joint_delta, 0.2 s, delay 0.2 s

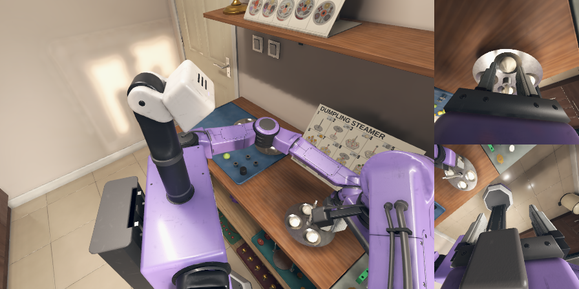R joints 152 54 67 112 0 -131 104, 369 -209 398, 0 0 -100, 0 -100 0, 94. L joints 89 9 79 68 64 112 -6, 511 18 69, -21 11 -97, -48 -88 0, 43. Torso joints 766. Base. Camera 121 -360 863, 7 75 -66, 98 -18 -10

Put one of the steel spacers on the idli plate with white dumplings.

R500499500500500500500500 L602544521560522552433500
